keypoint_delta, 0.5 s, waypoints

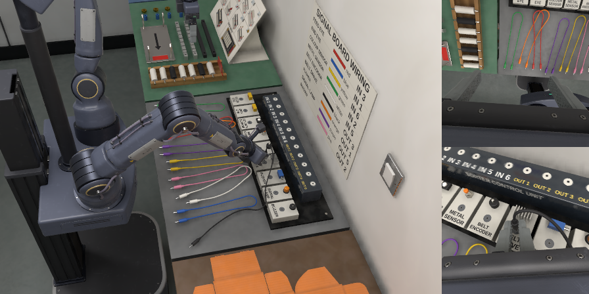R 186 1239 1116, 55 71 44, 63 0 -77, 10. L -81 940 1429, 0 100 0, 21 0 -98, 110. Base. Camera 1328, 2 73 68, 100 -3 0

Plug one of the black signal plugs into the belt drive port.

R501519500506497495494498510 L500500500 B500500500
